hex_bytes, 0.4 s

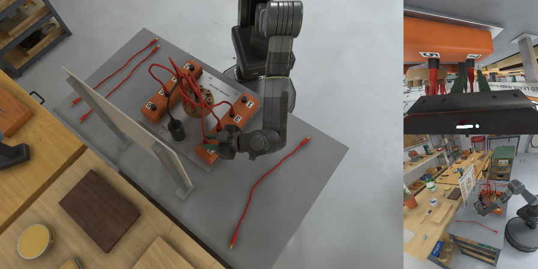R -65 878 380, -80 54 27, -33 0 -94, 28. Base. Camera 981, -9 90 42, 100 10 0

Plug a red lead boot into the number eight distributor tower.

8287F674A800800800BDB800800800
